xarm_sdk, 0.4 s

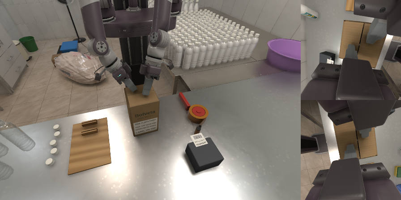R 441 -124 258, 15 47 -87, 98 0 17, 0. L 488 -76 261, 30 -35 -89, -95 0 -32, 0. Base. Camera 952 -189 690, -68 19 -71, 28 96 -1
right.set_servo_cartesian([440.8, -124.1, 257.8, 168.6, -27.8, 95.5])
right.set_gripper_position(0)
left.set_servo_cartesian([488.0, -76.2, 260.6, -160.3, -19.3, -96.5])
left.set_gripper_position(0)
base.move(0.0, 0.0, 0.0)

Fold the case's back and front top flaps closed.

right.set_servo_cartesian([440.5, -124.3, 257.1, 168.6, -27.8, 95.5])
right.set_gripper_position(5)
left.set_servo_cartesian([484.9, -75.5, 253.9, -160.9, -19.4, -96.3])
